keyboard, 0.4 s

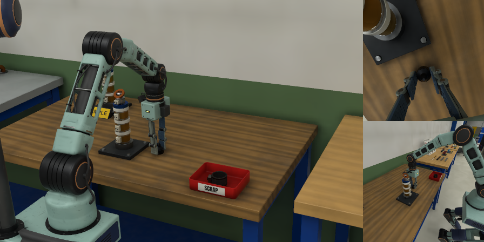R -117 792 1699, 0 100 0, 56 0 83, 35. Base. Camera 818, -2 38 93, 100 4 0

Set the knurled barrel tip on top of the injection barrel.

> r3 q1 x10
